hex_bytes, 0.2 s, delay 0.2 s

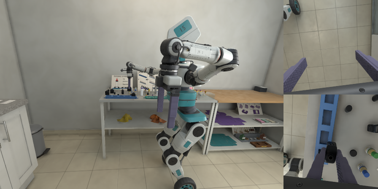R -131 347 1479, 0 100 0, -11 0 99, 26. L 101 224 481, 0 100 0, 14 0 -99, 128. Base. Camera 469, 1 28 96, 100 -4 0

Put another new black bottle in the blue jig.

81A7DC82580580181EFFF800800800800800800000800800800
